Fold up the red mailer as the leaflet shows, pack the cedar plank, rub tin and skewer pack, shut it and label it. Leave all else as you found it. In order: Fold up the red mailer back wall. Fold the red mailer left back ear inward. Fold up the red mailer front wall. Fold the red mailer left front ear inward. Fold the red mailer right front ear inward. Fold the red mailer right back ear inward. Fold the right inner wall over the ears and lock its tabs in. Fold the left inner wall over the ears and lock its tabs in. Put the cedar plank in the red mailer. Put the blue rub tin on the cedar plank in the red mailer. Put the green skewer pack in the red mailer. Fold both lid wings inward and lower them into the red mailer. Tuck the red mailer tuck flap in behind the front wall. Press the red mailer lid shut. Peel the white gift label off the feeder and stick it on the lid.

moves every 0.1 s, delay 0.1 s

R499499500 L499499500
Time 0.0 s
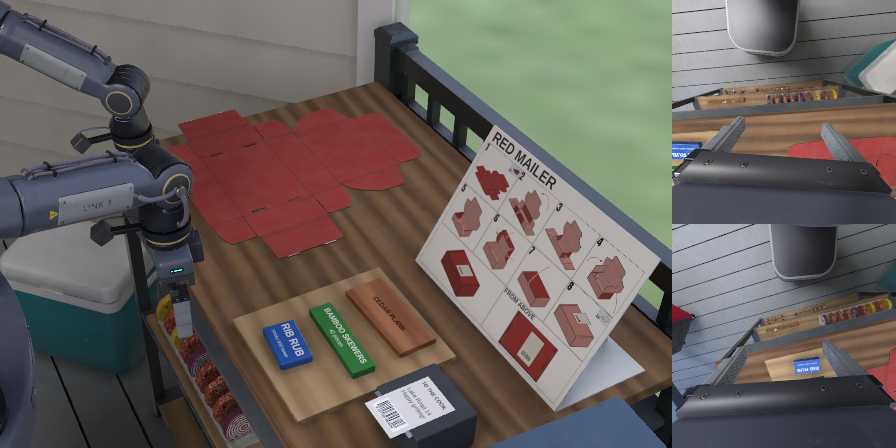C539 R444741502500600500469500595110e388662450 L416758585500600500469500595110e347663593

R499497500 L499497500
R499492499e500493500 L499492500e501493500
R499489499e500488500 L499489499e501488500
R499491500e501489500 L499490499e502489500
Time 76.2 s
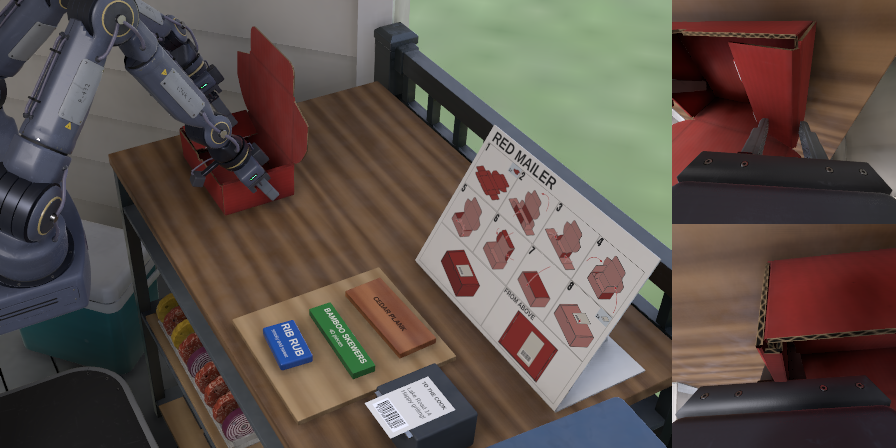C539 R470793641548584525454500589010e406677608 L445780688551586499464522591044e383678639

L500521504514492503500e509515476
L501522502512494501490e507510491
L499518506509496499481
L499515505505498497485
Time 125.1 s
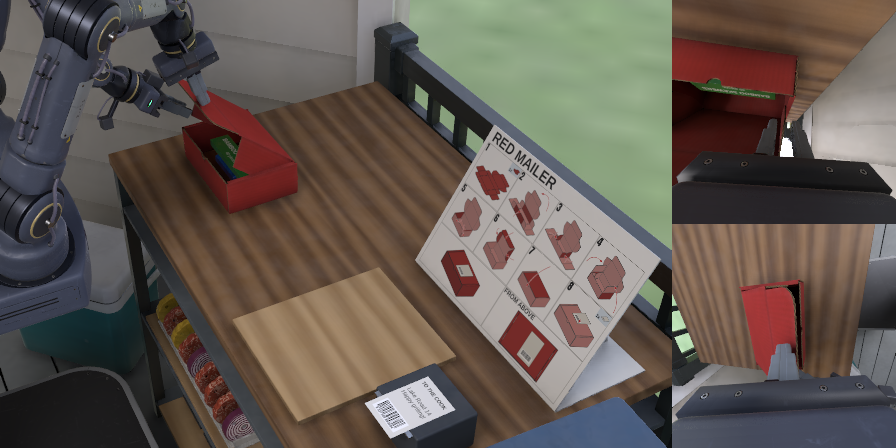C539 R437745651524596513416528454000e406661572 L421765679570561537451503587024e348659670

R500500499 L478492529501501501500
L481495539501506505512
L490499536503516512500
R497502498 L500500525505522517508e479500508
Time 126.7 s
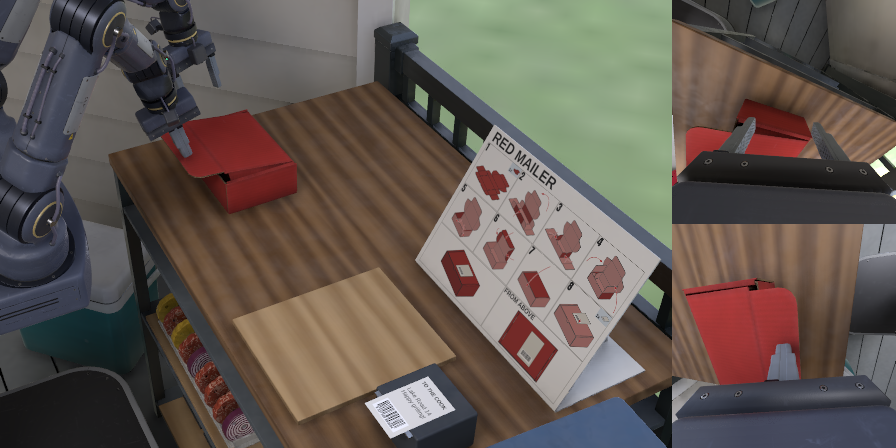C539 R427773646524596513416528454000e407663580 L432770696517598491575493566085e374670655

L518513482498524507500e528523499
L508517491499511503500
L501521498
L499522500
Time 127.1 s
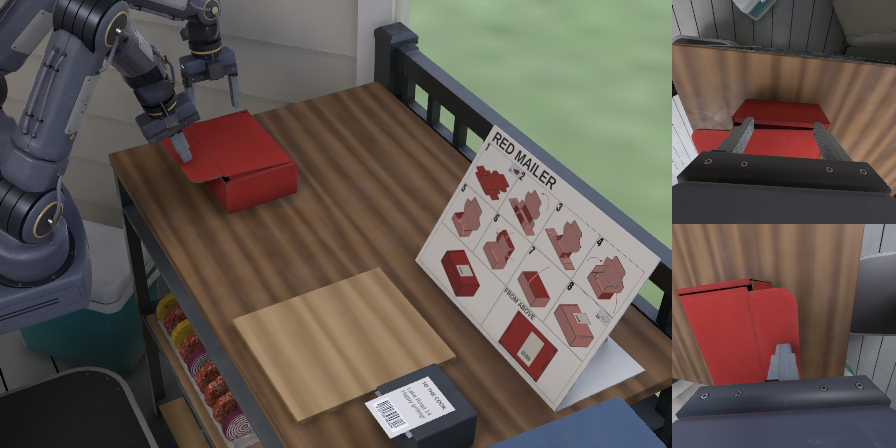C539 R427774646524596513416528454000e407664581 L436777691508599486588500548085e383677654

L499517500
L499513500500500500500
R500501500
hold
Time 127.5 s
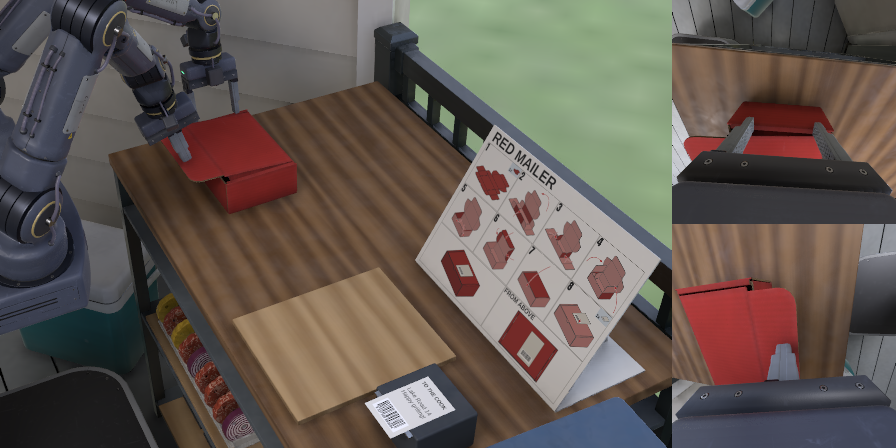C539 R426774645524596513416528454000e407664581 L436778691508599485588500548085e384678656

hold
hold
R498509498499500501500
R495518497499499502500
R494522497499499502500
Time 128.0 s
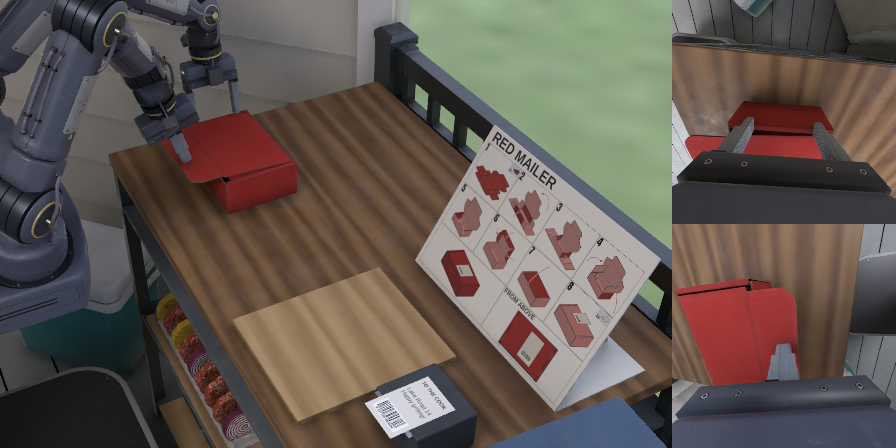C539 R426777645523596513415527454000e408665583 L436778691508598485588500548085e384678656

R496521498499500502500
R499522499
R501525500
R502526501
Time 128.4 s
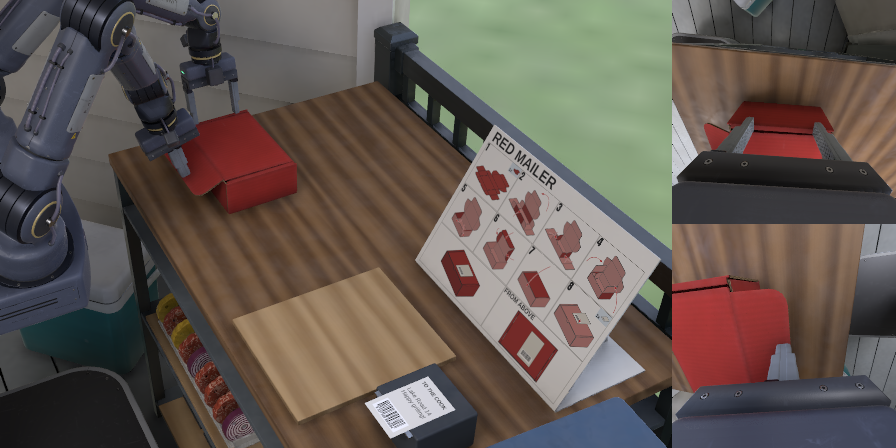C539 R425785645522597512415525453000e410668590 L436778691509598485588500548085e384678656

R504523502
R503516501
R502509500
R502499500499500502500
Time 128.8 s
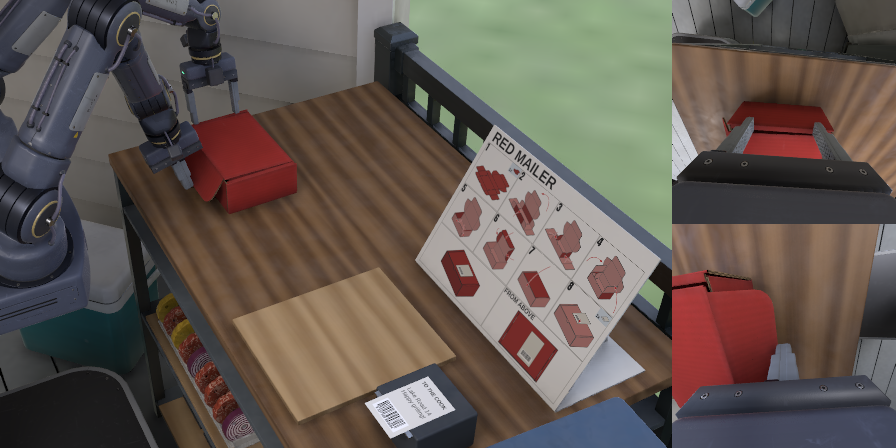C539 R426791645522597513415525453000e410670593 L436778691509598485588500548085e384678656

R503490501498500503513
R504483502497500505500
R503478502497500506523
R504478503497500506500
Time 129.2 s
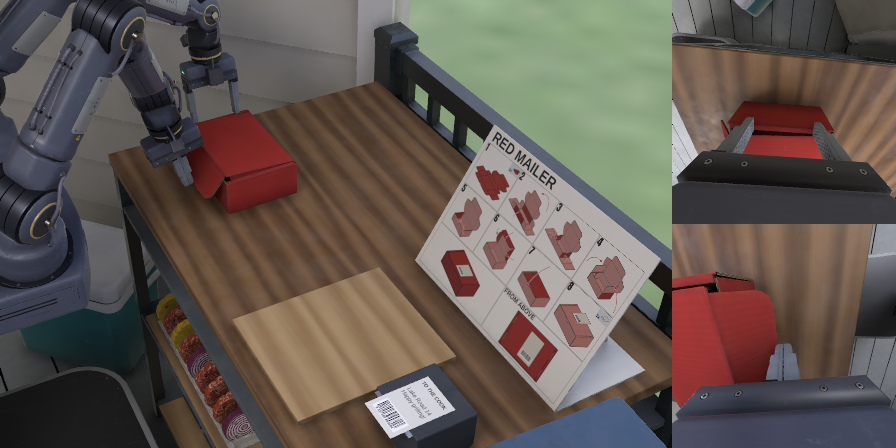C539 R426786645516598509414519452014e414670587 L436778691509598485588500548085e384678656

R507479505498500505500
R512482507
R516487509500500500500
R520492511501500497500
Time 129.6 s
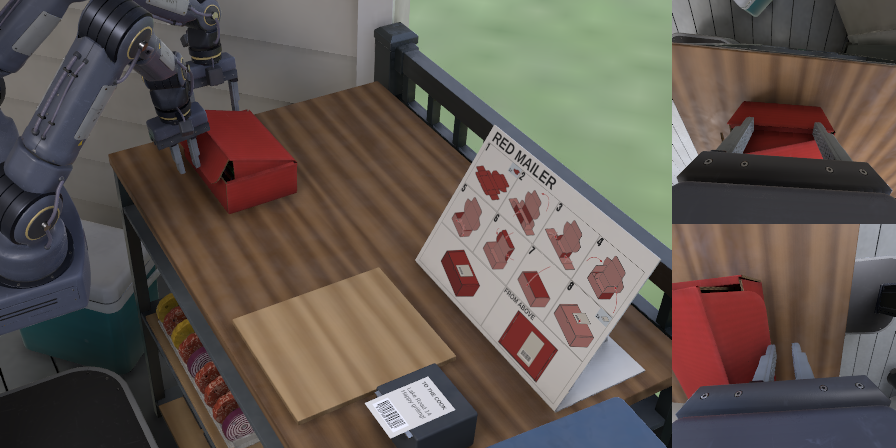C539 R429779646510599506413512452023e417670584 L436778691509598485588500548085e384678656

R520497512503500495500
R515499509503500496503
R508499507
R505503506
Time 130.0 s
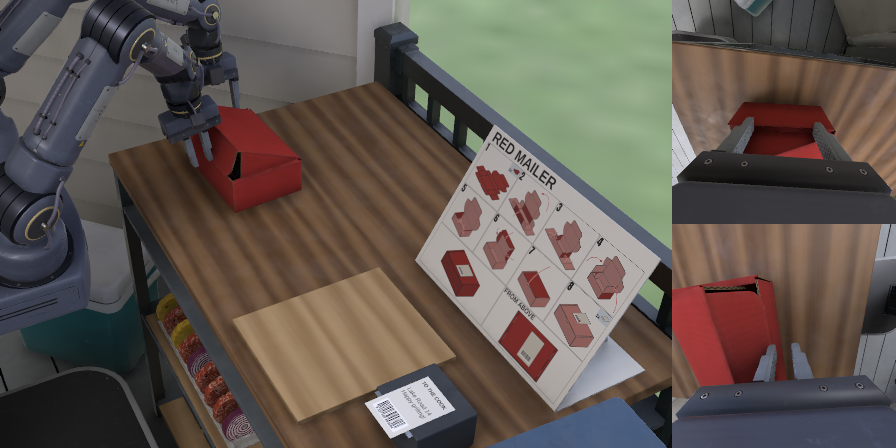C539 R434778649514599507414516452022e417671585 L437778692509598485587499550085e384678656

R504507506
R504508506
hold
hold
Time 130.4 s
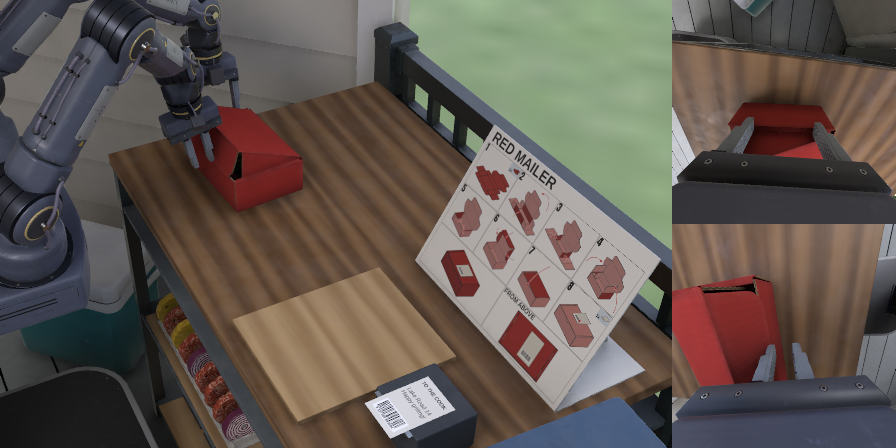C539 R434779649515599508414517452023e417671585 L437778692509599486587499550085e384678656

R504505506
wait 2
R501503502502498498500
R498502499503496496500
R496503497505496493500
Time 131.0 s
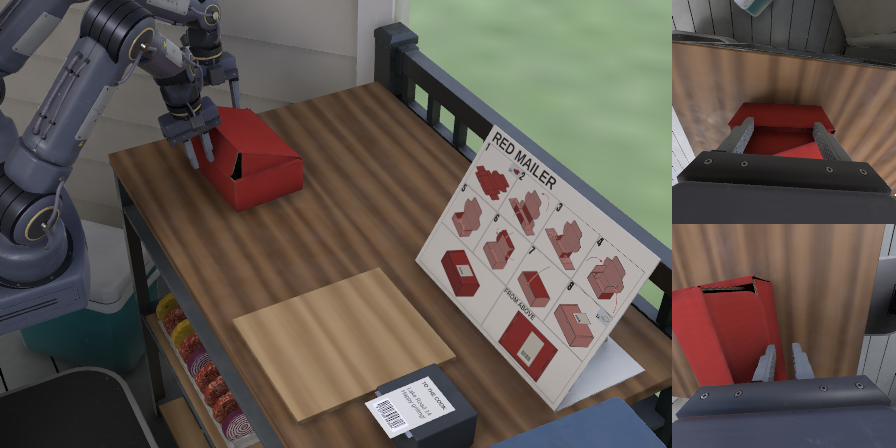C539 R434779648517598509415519451024e416670585 L437778692509599485587499550085e384678656

R495502496506497490500
R494503496508498488500
R494504497508499488500 L496513498
R495503498505500493500
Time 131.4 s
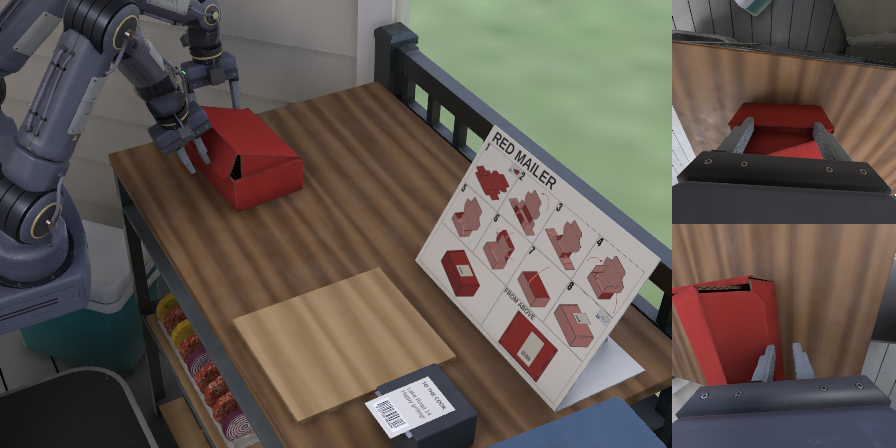C539 R432781647530593519421536450025e406665587 L437778692509598485587499550085e384678656

hold
hold
hold
R502496501499500501500
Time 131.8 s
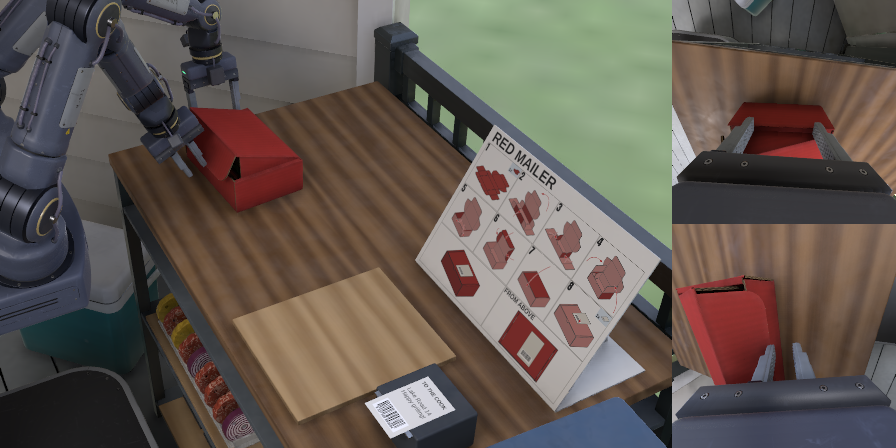C539 R431781646534591522422540452025e404664588 L437778692509598485587499550085e384678656

R503491501498500502500
R503489502498500503500
R503489502498500504500
R504489502497500504500
